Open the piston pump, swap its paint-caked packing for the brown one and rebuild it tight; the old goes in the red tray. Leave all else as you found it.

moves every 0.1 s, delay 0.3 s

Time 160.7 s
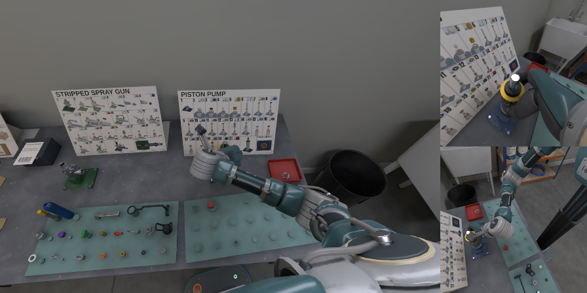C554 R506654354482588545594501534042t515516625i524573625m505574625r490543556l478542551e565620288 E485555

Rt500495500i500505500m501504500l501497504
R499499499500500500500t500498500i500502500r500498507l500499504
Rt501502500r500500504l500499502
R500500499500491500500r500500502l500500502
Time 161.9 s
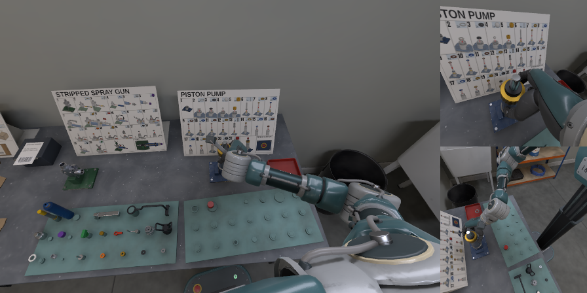C554 R506655355456588517539501592052t515513624i524580625m506580625r490541565l478540558e595600289 E485555

R499498502499469501500
R500498502500475501500l500499501
R500498502501480501500e497472521
R499499501500482501500
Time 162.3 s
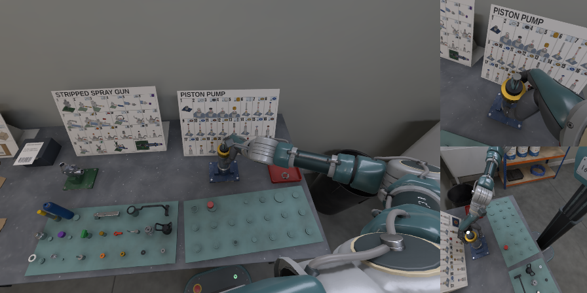C554 R505655354454588486475502597052t515513624i524580625m506580625r490541566l479540559e601585296 E485555

R500499502500483500500e493486515
R499499501500483500500
R497499499500482500500
R497498500500477500500
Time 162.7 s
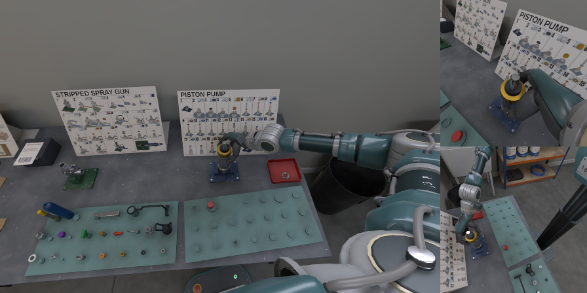C554 R506654355459588475451501587052t515513624i524580625m506580625r490541566l478539560e599575304 E485555

R496500499500469500500
R495499500500465501500
R495499500500459501500
R495499500500450500500e442509532
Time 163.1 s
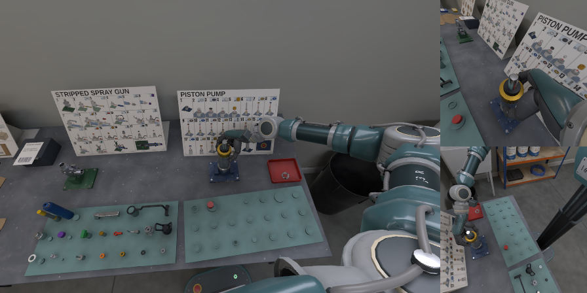C554 R506654355469588464427502568052t515513624i524580625m506580625r490541566l478539560e593580307 E485555

R494499499500444500500e426503537
R493499498500442500500e414498534
R494499496500442499500e408496526
R495498495500442499500e405494514
